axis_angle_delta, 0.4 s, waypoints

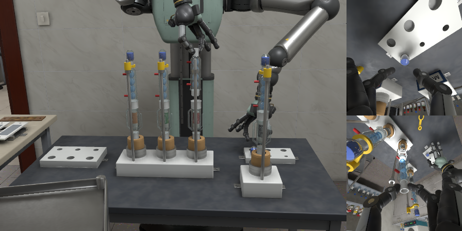R 524 50 434, 23 26 -94, -75 66 0, 11, tips 0 -16 144, 23 86 142, 0 13 146, -23 79 145. L 444 262 88, 19 -19 -96, 71 70 0, 39, tips 0 29 145, 23 -103 129, 0 -28 146, -23 -102 129. Base. Camera 1784 99 611, -95 -10 -31, -9 100 -3

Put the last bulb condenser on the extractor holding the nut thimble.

right position: 0.1 0.0 -0.6; rotation: 0.21 0.24 0.95 1.6; gripper: 0.0; thumb: 0.0 2.5 -1.3; index: 0.0 0.0 0.0; middle: 0.0 -3.7 -2.3; ring: 0.0 0.0 0.0
left position: 0.0 0.0 0.0; gripper: 3.9; thumb: 0.0 0.0 0.0; index: 0.0 0.1 0.1; middle: 0.0 0.0 0.0; ring: 0.0 0.0 0.0
base: 0.0 0.0 0.0
